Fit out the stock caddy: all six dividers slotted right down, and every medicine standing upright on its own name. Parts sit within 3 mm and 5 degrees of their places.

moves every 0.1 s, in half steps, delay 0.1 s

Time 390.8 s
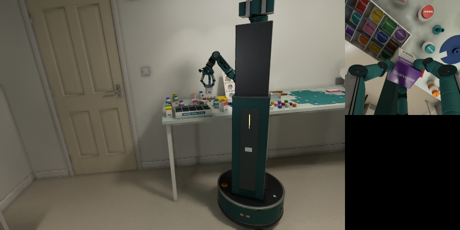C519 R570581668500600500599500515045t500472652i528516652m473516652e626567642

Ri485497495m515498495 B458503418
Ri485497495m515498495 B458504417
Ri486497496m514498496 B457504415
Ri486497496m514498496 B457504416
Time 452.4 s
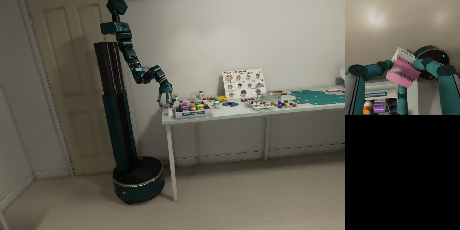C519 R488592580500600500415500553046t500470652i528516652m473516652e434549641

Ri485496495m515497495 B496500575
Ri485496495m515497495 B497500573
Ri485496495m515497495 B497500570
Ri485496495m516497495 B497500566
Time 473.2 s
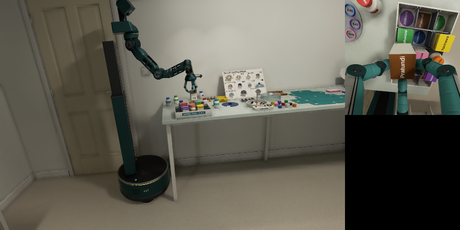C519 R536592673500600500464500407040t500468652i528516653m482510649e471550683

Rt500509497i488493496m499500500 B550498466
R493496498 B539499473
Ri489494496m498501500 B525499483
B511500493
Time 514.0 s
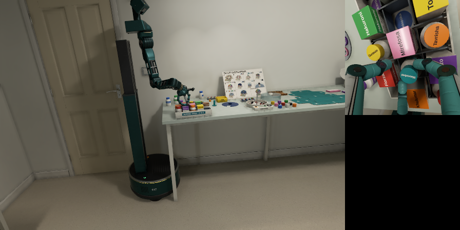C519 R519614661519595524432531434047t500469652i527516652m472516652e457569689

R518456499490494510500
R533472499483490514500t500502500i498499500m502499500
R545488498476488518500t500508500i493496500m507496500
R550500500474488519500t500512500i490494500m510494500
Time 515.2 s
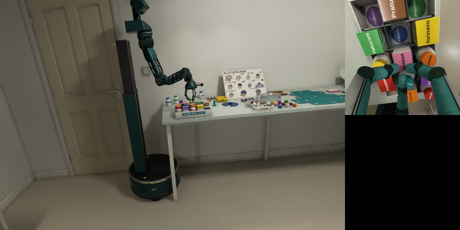C519 R532607660500600500438500421010t500485650i511506649m489506650e470565686

R513536496t500496502i506503503m494503503
R509532497i503502502
R503518500
hold
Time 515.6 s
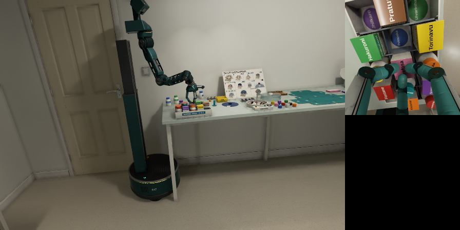C519 R533612660500600500438500421016t500483652i514508652m487508651e471564686

hold
R496502501
R493502501i501501501
R491502503t500500501
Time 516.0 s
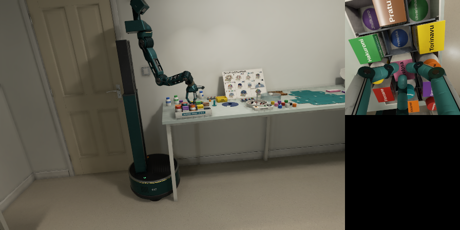C519 R533613660500600500438500421017t500483652i514508652m485508652e471565686

R491502503
R490502504
R491504503499502501500t500499500
R493504501
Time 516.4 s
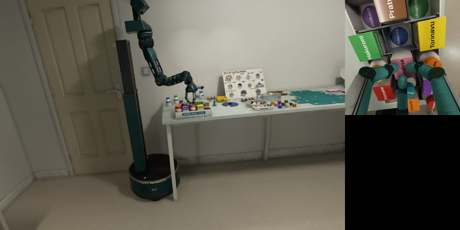C519 R532613660500600500438500421017t500483653i515509653m485508652e470565687

R496502501
R499498501501500501500
R500490500
R500474500
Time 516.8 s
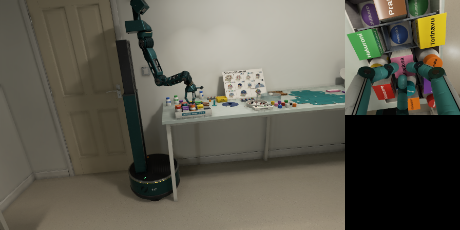C519 R531613661500600500438500422018t500482652i515509653m485508652e469565687

R500462500
R500472500
hold
hold
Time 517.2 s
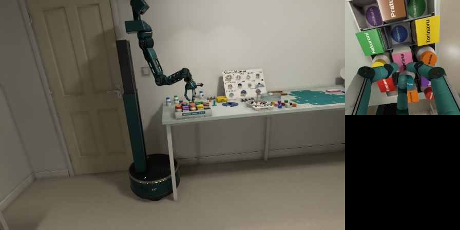C519 R531607660500600500438500422018t500482652i515509653m485508652e470565686

R500500500
R498500504t500497500i502501500m497502501
R490502521500504500500t500492500i507504500m492504501
R478502540500510500500t500487500i512507500m488507501
R464504564500516500500m490506500
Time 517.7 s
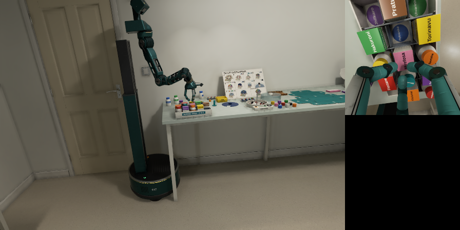C519 R530607662500600500437500422024t500479653i517510653m483510653e469566688

R456506581500520500500
R452506589500522500500
R452506589500522500500
R454508588500522500500
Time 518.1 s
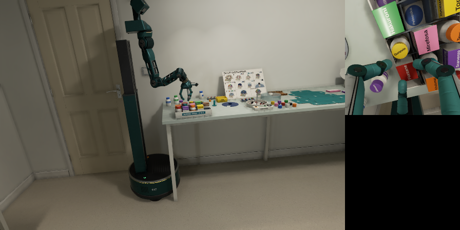C519 R521608678500600500427500432046t500469653i527516653m473516653e455570700

R455508584500522500500
R461504570500518500500
R470502553501512499500
R485502528501506499500
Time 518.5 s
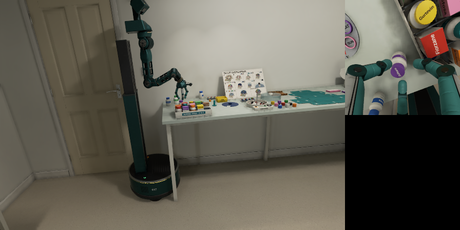C519 R512609695500600499417499444047t500469653i527516653m473516653e439571709

R496502507
R501502499501500501500
hold
R500502500
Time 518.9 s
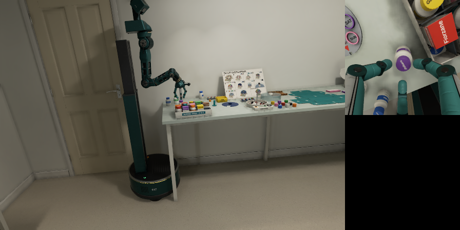C519 R509609699500600500415500447047t500469653i527516653m473516653e435571710

R497510500
R496520498
R499532499
R500538500t500503500i497498500m503498500
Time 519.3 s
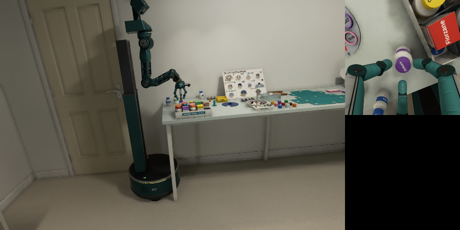C519 R509612699500600500415500447047t500469653i527516653m473516653e434571710

R500528500t500505500i495497500m505497500
R501512499t500505500i495497500
R500504500t500505500i495497500m505497500
Rt500505500i495497500m505497500
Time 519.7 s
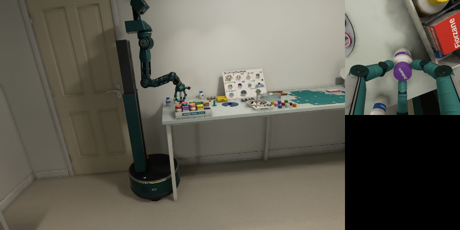C519 R509617699499600500416500446038t500473653i524514653m476514653e433571710

Rt500505500i495497500m505497500
Rt500501500i499499499m505497500
Rt500504498i494497497m505497498
Rt500509496i488493494m511494494
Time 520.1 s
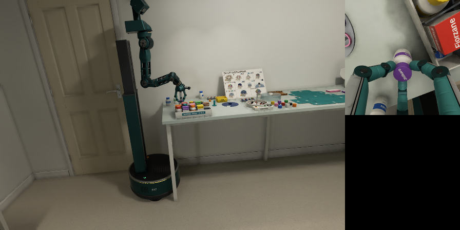C519 R509617699500600500416500446031t500476653i521512653m480511654e433571711

R501496499t500511495i486492493m512493493
R506476497500502500500t500510496i487492494
R513452496500504500500
R531432487500510500500
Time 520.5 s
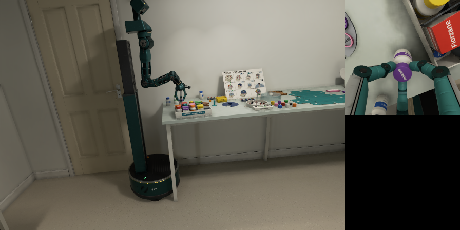C519 R510614698500600500415500447029t500477652i520511652m481511652e434571710

R552424476500518500500t500511496i486492494m513493494
R572430468500524500500t500512495i484491492m514492493
R583444462499528501500t500513494i483490491m516491491
R590458458499530501500
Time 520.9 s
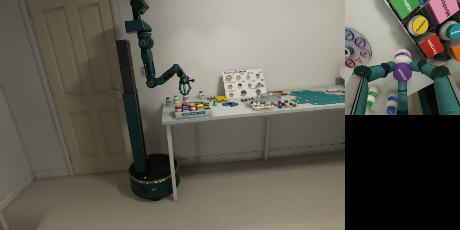C519 R522599693500600500408500460028t500477652i520511652m481511652e447571706

R593466458500532500500m516491492
R593472458500532500500
R594478457499532499500
R594486457499532499500
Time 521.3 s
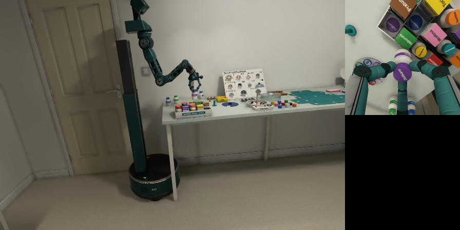C519 R543592684499600500401499483028t500478652i520511652m481511652e469568699

R590496458499530499500
R567512469499522499500
R540524481499514499500
R517518492
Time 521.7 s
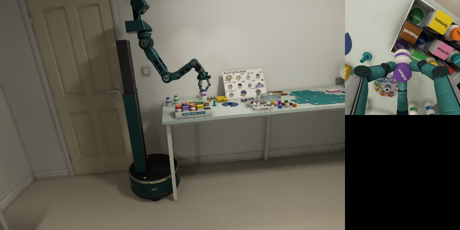C519 R560593677499600500400499502028t500478652i520511652m481511652e484561695

hold
Rt500511495i486491493m513492493
Rt500509497i488492495m511494495
R500504500i488492495
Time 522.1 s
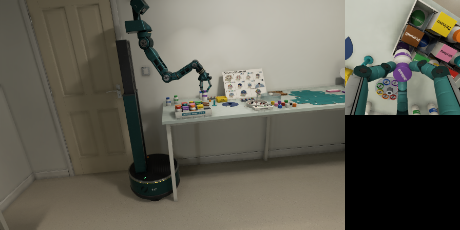C519 R561594676499600500400499504028t500477652i520511652m481511652e485560695

R500518500500502500500i488492495
R500534500i488492494
R499540501
R500540500
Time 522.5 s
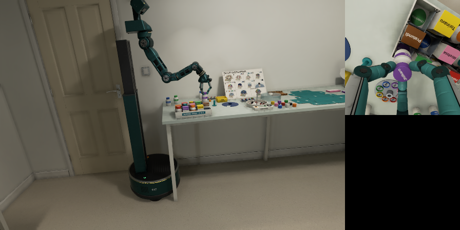C519 R561599676499600500400499505029t500477652i520511653m481511652e483561695

R500542500
R499546499t500510496i488492494
R499548499i488492494
R500544500i488492494
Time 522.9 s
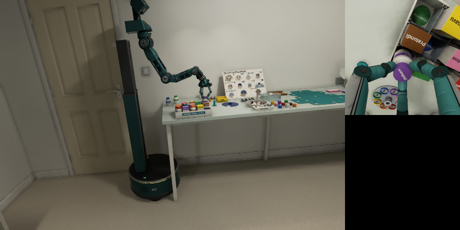C519 R561609676499600500400499505029t500477652i520511653m481511652e481562696

R500534500i488492494
R500524500t500507497i491494496m508495496
R500512500t500502499i497498499m503498499
R500504500t500499500i501500500m499500500
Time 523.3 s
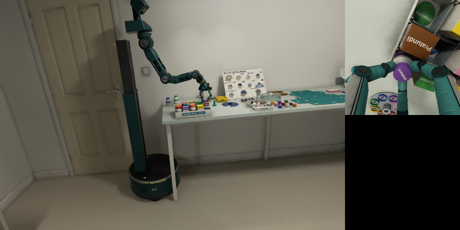C519 R561616676499600500400499505029t500477652i520511653m481511652e480563696

R500500500t500499500i501501500
Rt500498500i501501500m499501500
Rt500498500i502501500m498501500
Rt500497500i502501500m498501500
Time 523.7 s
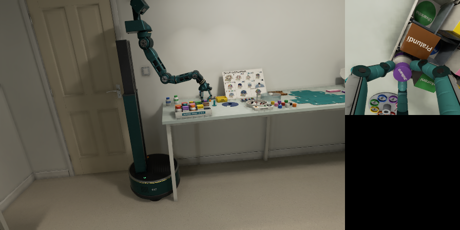C519 R561616676499600500400499505033t500475653i522513653m479512653e480563696

Rt500499500
Rt500499500m499501500
R499486501m499501500
R497464503
R487456518500494500500
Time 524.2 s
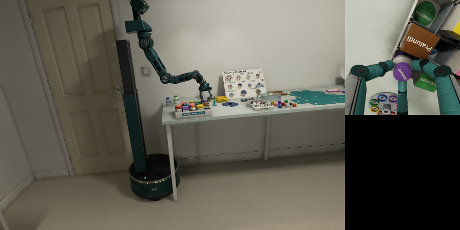C519 R561615676499600500400499505037t500473653i523513653m477513653e480563696

R468462542500482500500i500500499
R449476565500474500500t500496500i504502499m496502500
R437484579500468500500
R430492586501464501500
